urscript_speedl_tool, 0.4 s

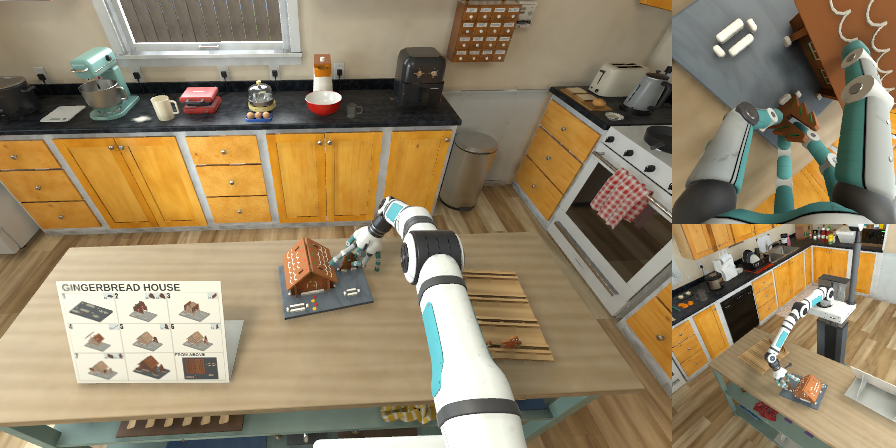R 62 871 747, -45 89 -3, -21 -8 97, 15, tips 0 -16 146, 94 -30 143, 10 12 146, -8 12 146, -93 -30 144. Base. Camera 1795, 0 68 73, 100 0 0

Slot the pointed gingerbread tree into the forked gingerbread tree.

speedl(in_tool([0.000, 0.000, 0.000, 0.00, 0.00, 0.00]), a=5)
rq_move(196)
set_thumb([0.000, -0.013, 0.002])
set_index([0.029, -0.009, -0.022])
set_middle([0.008, 0.013, -0.001])
set_ring([-0.009, 0.013, 0.002])
set_little([-0.029, -0.010, -0.023])
set_base([0.000, 0.000, 0.000])
